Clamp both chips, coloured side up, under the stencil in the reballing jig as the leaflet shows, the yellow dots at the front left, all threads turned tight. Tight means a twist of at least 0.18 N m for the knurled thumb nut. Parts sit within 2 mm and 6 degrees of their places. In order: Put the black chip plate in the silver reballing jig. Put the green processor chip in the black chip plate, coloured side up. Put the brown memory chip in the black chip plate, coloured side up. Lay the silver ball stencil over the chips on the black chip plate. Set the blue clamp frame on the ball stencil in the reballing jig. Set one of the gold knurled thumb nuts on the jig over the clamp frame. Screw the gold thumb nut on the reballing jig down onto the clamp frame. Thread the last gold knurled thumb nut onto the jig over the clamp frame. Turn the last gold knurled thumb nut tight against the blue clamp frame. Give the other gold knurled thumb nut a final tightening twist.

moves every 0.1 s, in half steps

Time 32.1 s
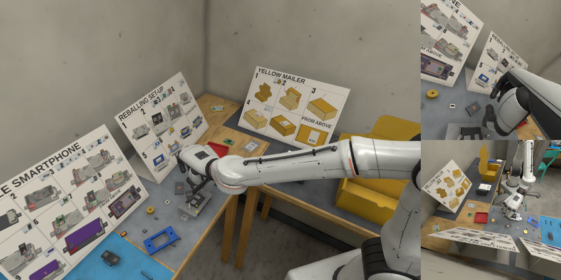C540 R482668406479592532452462579008t524546655i525588657m509562605r486557593l470556584e604578330

R475492558516558523500
R476496567504566528500
R482500568495570529500
R491504563492572532500
R501508556490570533500
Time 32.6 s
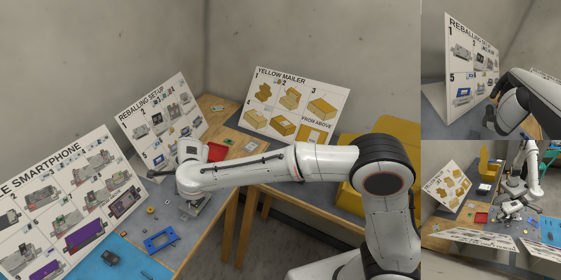C540 R477667421480587545508456589008t524546655i525588657m509562605r486557593l470556584e580586337

R508510549485570530500
R515514544480568526500
R517518538475560520500
R519518531467554513500
R521518524467548506500
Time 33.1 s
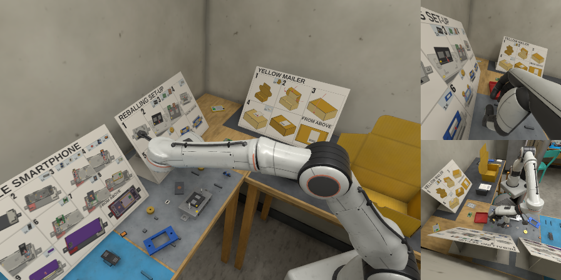C540 R479670433486591540567480571008t524546655i525588657m509562605r486557593l470556584e563600347

R520522520468542502500
R518526516472534499500
R517530512475528497500
R515536506481522495500
R511540504486514496500
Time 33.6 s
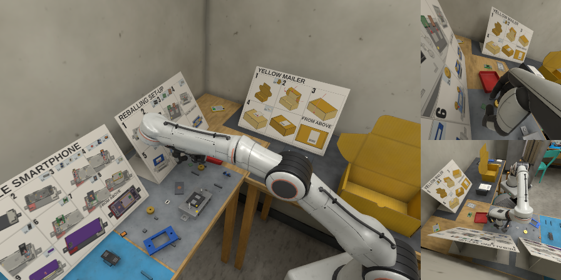C540 R485679437496598517589496545008t524546655i525588657m509562605r486557593l470556584e552619359

R507526502493508498500
R504508499
hold
hold
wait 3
R498514504501498502500
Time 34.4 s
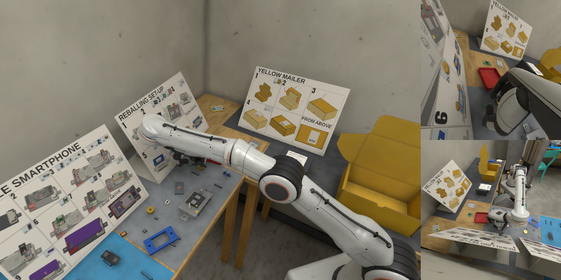C540 R485682437498599514591496542008t524546655i525588657m509562605r486557593l470556584e550623361

R496530508
R498532507
R500522503
hold
R503502500
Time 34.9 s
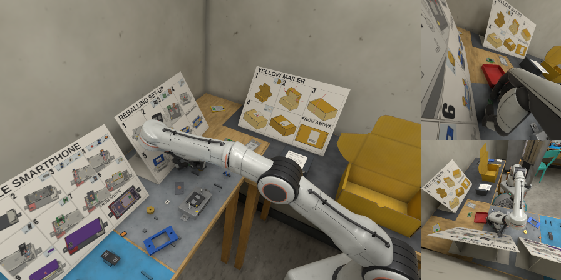C540 R484689439497599514590497542007t525546654i525588657m509562605r486557593l470556584e550625362

hold
hold
R503500500t500499501
hold
R504498499
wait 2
R502500499
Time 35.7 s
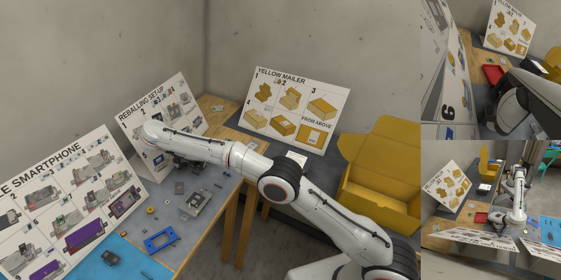C540 R484689439497599514590497543008t524546655i525588657m509562605r486557593l470556584e550625362

hold
Rt500502501i500497500
Rt500504501i500495500
Rt500504500i500494499
Rt500504500i500494500
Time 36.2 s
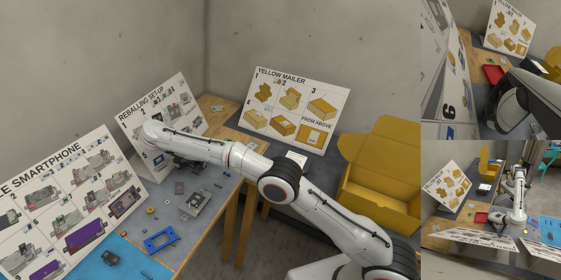C540 R484689439497599514590497543003t524549655i525585657m509562605r486557593l470556584e550625362

Ri501495500
Rt500502500i501495500
Rt500499499i500498498
Rt500502498i500497497m500500496r500500497l500500497
Rt501502498r500500496l501500496
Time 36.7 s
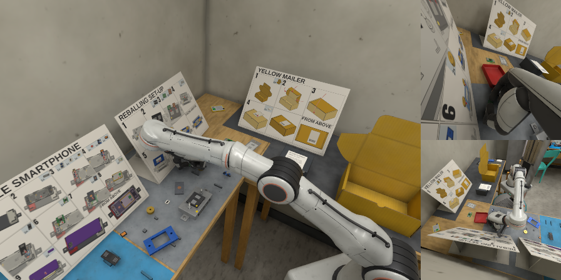C540 R484689439497599514590497543001t524550654i526581657m509562605r486557593l470556584e550625362

Rt501503499i501496498m500500495r500500496
Rm500500495r500500496l501501496
Rr500500496
Rm500500496r500501496l500501497
R502496499m500500496r500501496l500501497
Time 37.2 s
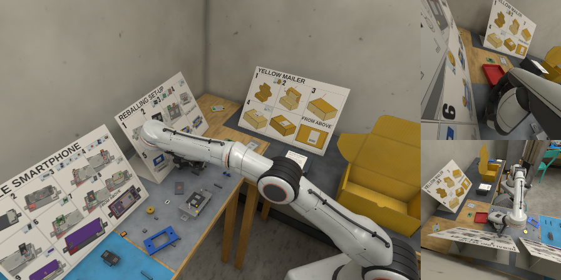C540 R484689439497599514590497543001t525550654i526581656m509562597r486557586l470557578e550625362

R503486498
R503472498500498500500t500504499i500496499m500501496r499501497l500501497
R499454496504494502500
R495446494508488501500
R491448489515480503500m500501499r500502499
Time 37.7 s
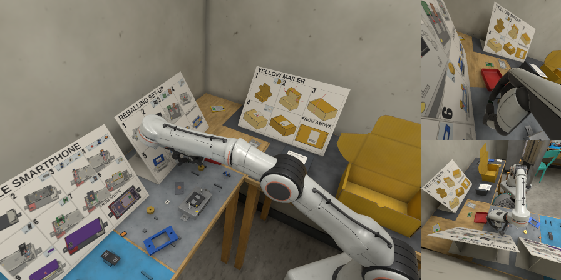C540 R483680438496598517588496547001t524549655i526581657m509563592r486558582l469558574e551621360

R489460486521474504500
R487466480525468503500
R487472477528464501500
R486474473530460496500
R485476468532456492500
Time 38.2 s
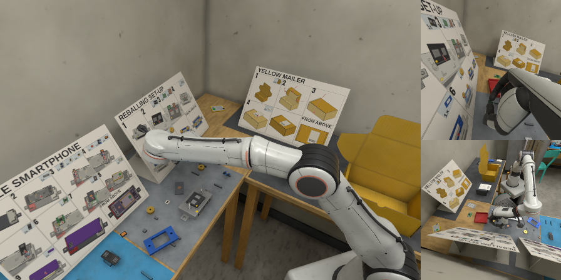C540 R479672435487592536570482569001t524549655i526581657m509563591r486560582l469558574e562601348

R486478460530446486500
R488480453525440480500
R495484448519438475500
R500488442513434472500
R509490434512432470500
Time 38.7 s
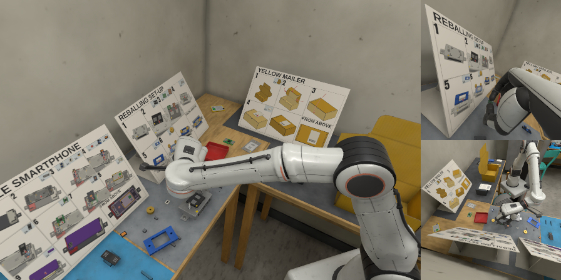C540 R475667422481587546517457588001t524549655i526581657m509563591r486560582l469558574e579587337

R517494431509434470500
R526500426504434469500
R531502427496434470500
R533504436487442474500
R529504449478454479500
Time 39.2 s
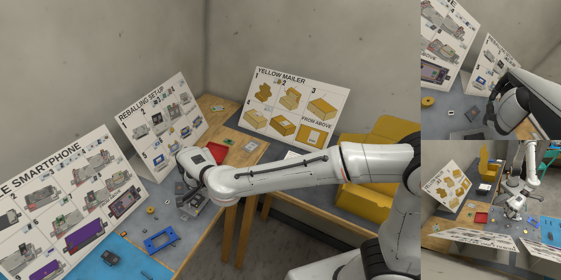C540 R481668403480591536453459578001t524549655i526581657m509563591r486560582l469558574e603578330

R522502460476462483500
R518500471479472489500
R515502478479478493500
R514502482481482495500
R512502486482484494500
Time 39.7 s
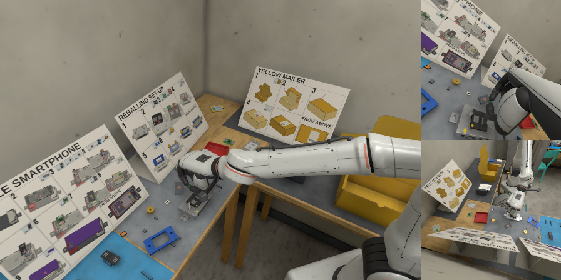C540 R486670393484598514430478568001t524549655i526581657m509564591r486560582l469558574e612576328

R510504487483484495500
R512506486482484496500
R513506484482486496500
R512510486482486496500
R510516487482486496500
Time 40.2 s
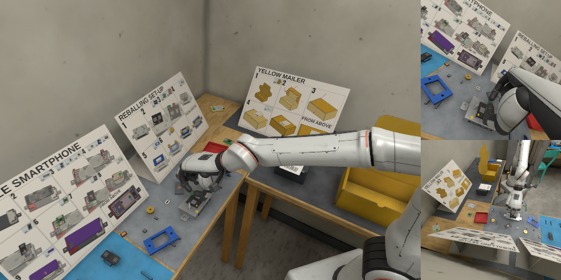C540 R489671389487599500421490560001t524549655i526581657m509563591r486560582l469558574e613576328

R507526489486490498500
R505536493492494499500
R505526496
R504510499498500501500
hold
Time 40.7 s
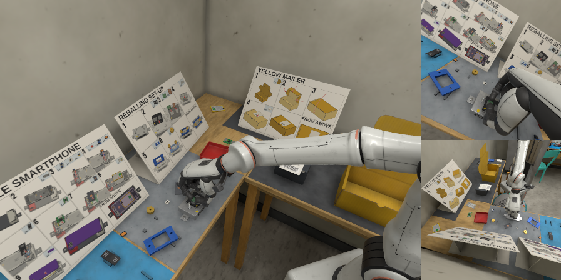C540 R490679386489599491417496555001t524549655i526581657m509563591r486560582l469558574e610577330

hold
hold
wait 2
R497506502499500498500
R494514505498498494500
R497516505
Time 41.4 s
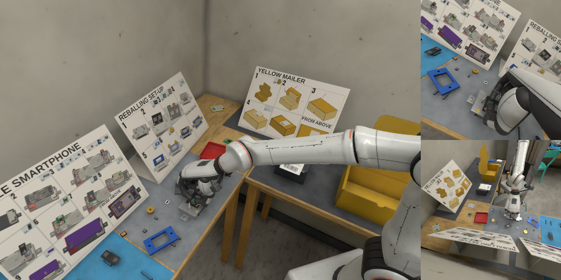C540 R489681387492599489416499555001t524549655i526581657m509564591r486560582l469558574e608577332

R501508502
R504502499
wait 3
R503498498
hold
R504500499
